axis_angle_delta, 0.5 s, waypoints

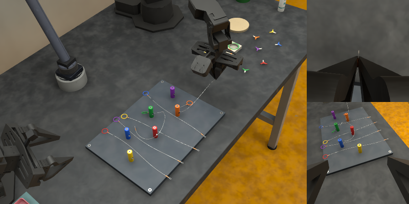R 306 -329 193, 30 76 -58, 91 -40 -6, 66. L 453 178 57, 0 6 -100, 100 -7 0, 1. Camera 759 -598 819, -40 56 -72, 85 52 -7

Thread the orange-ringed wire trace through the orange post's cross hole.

right position: 0.1 0.0 0.0; rotation: 0.32 -0.83 -0.46 0.1
left position: 0.3 0.1 0.3; rotation: 0.63 -0.49 0.60 0.8; gripper: 0.0
